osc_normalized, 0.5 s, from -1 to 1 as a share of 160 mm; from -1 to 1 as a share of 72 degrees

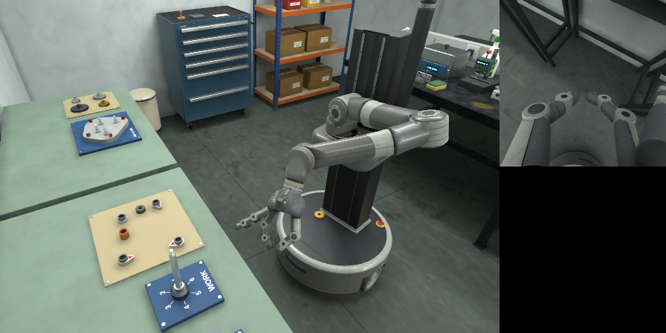R 645 185 747, 57 19 -80, 30 -95 0, 10, tips 0 -18 176, 30 125 157, 0 16 178, -30 125 157. Base. Camera 1176 678 1551, -54 -62 -58, -75 66 -1

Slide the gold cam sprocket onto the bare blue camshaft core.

[-0.381, -0.242, -0.405, -0.044, 0.124, -0.033, 0.40, 0.000, -0.101, 0.000, 0.000, 0.000, 0.000, 0.000, 0.102, 0.000, 0.000, 0.000, 0.000, 0.000, 0.000, 0.000]
